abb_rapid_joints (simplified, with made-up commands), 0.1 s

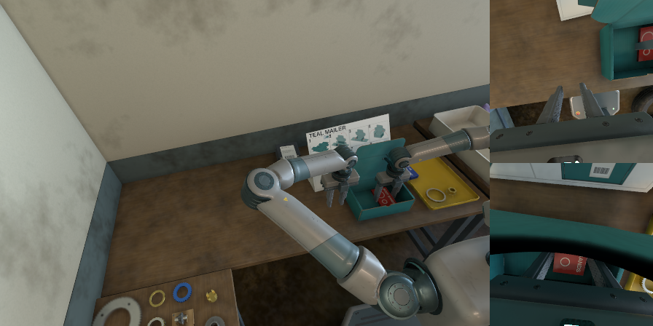R joints 99 26 -111 109 -87 72 -99, 553 -92 17, 0 -1 -100, 0 -100 1, 74. L joints 119 43 -111 125 107 -78 76, 484 195 162, 0 0 -100, 0 -100 0, 39. Torso joints 595. Base. Camera -129 569 1101, 71 -4 -71, -17 -98 -11
T_ROB_R: MoveAbsJ [99.2,26.3,-110.8,108.7,-87.4,71.8,-99.2], v10, fine, tool0;
T_ROB_R: g_MoveTo 73.7;
T_ROB_L: MoveAbsJ [119.4,42.9,-111.4,124.5,107.2,-77.6,75.7], v10, fine, tool0;
T_ROB_L: g_MoveTo 38.9;
Set_torso [594.9];
Set_base [0.0,0.0,0.0];

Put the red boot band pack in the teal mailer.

T_ROB_R: MoveAbsJ [99.2,26.2,-110.9,108.6,-87.4,71.8,-99.2], v10, fine, tool0;
T_ROB_R: g_MoveTo 84.7;
T_ROB_L: MoveAbsJ [119.3,42.9,-111.4,124.5,107.2,-77.6,75.6], v10, fine, tool0;
